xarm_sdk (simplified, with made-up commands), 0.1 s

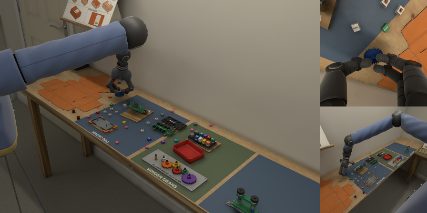R 729 310 849, -2 31 -95, -86 48 17, 5, tips 0 -15 159, 15 15 160, -15 10 159. Base. Camera 224 -1320 1699, 37 79 -49, 91 -42 1
arm.set_servo_cartesian([728.5, 310.2, 848.7, 169.9, 15.0, -121.7])
arm.set_gripper_position(30)
arm.move_thumb(0.0, -15.5, 158.8)
arm.move_index(15.2, 14.8, 160.2)
arm.move_middle(-15.2, 9.9, 159.2)
base.move(0.0, 0.0, 0.0)

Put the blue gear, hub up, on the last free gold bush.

arm.set_servo_cartesian([727.7, 304.6, 894.2, 169.7, 14.8, -120.7])
arm.set_gripper_position(13)
arm.move_thumb(0.0, -13.6, 157.9)
arm.move_index(15.2, 12.3, 159.3)
arm.move_middle(-15.2, 10.0, 159.1)
